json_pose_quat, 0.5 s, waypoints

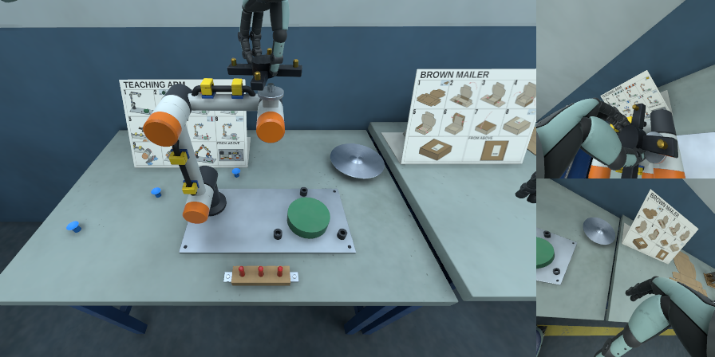R 337 -350 326, -28 19 -94, 78 -53 -34, 81, tips 13 -10 103, 18 89 104, 3 90 105. L 533 3 434, 0 1 -100, -81 -58 -1, 33, tips 13 -16 104, 17 -60 105, 4 -63 105. Base. Head 0 36. Camera 172 -3 553, 69 0 -72, 0 -100 0
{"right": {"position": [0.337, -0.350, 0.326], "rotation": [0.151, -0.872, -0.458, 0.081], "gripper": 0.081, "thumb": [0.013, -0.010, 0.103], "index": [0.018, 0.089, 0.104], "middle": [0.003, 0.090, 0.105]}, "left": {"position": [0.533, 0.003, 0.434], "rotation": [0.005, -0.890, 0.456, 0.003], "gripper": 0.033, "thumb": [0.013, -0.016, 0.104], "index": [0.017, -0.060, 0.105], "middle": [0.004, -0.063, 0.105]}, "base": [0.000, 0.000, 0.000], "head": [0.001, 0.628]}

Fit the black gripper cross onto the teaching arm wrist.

{"right": {"position": [0.337, -0.348, 0.327]}, "left": {"position": [0.534, -0.007, 0.431], "rotation": [0.005, -0.895, 0.446, 0.011], "gripper": 0.018, "thumb": [0.015, -0.043, 0.096], "index": [0.017, -0.044, 0.100], "middle": [0.004, -0.053, 0.102]}}
